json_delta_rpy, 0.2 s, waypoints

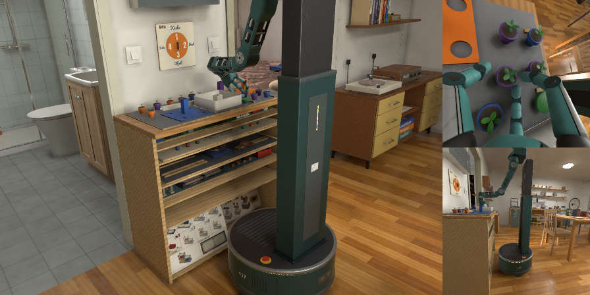R 439 -189 863, -43 -55 -72, -83 56 6, 46, tips 0 -58 153, 15 9 153, -15 9 153. Base. Camera -976 1150 1307, 72 -59 -37, -65 -76 -4

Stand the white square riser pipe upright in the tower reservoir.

{"arm": {"position": {"x": 0.0, "y": 0.0, "z": 13.9}, "thumb": {"thumb_x": 0.0, "thumb_y": -0.5, "thumb_z": 0.0}, "index": {"index_x": 0.2, "index_y": 0.2, "index_z": -0.7}, "middle": {"middle_x": -0.5, "middle_y": 0.0, "middle_z": -0.7}}}
